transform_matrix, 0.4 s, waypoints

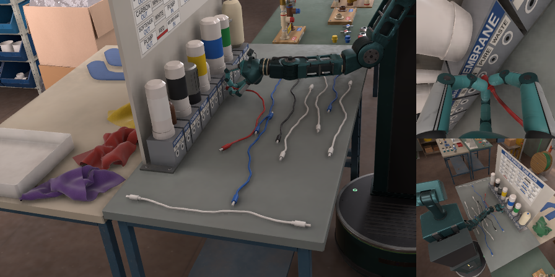R 231 -622 43, 1 -80 -59, 1 59 -80, 7, tips 0 -5 128, 13 8 137, -13 7 136. Base. Camera 1872 -43 850, -80 -33 -50, -32 94 -12
matrix: -1.000 0.005 0.013 0.231 -0.007 0.593 -0.805 -0.622 -0.012 -0.805 -0.593 0.043; gripper: 0.007; thumb: 0.000 -0.005 0.128; index: 0.013 0.008 0.137; middle: -0.013 0.007 0.136
base: 0.000 0.000 0.000

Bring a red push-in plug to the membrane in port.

matrix: -1.000 0.011 -0.008 0.229 0.013 0.539 -0.842 -0.616 -0.005 -0.842 -0.539 0.044; gripper: 0.013; thumb: 0.000 -0.009 0.128; index: 0.015 0.009 0.137; middle: -0.015 0.008 0.137
